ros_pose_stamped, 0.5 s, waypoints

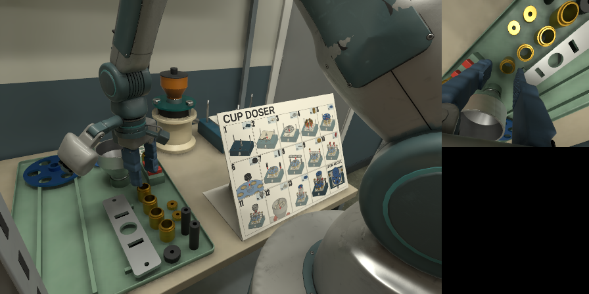R 512 156 84, 0 -1 -100, -54 84 0, 44. Base. Camera 1 275 483, 70 -50 -50, -54 -84 8
pose: {position: {x: 0.5117, y: 0.1556, z: 0.0838}, orientation: {x: 0.284, y: -0.959, z: 0.003, w: 0.001}}
gripper: {position: 0.0439}
base: {forward: 0.0000, left: 0.0000, turn_left: 0.000}

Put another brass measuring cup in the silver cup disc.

pose: {position: {x: 0.5114, y: 0.1549, z: 0.0395}, orientation: {x: 0.280, y: -0.960, z: 0.003, w: 0.001}}
base: {forward: 0.0002, left: -0.0001, turn_left: 0.000}
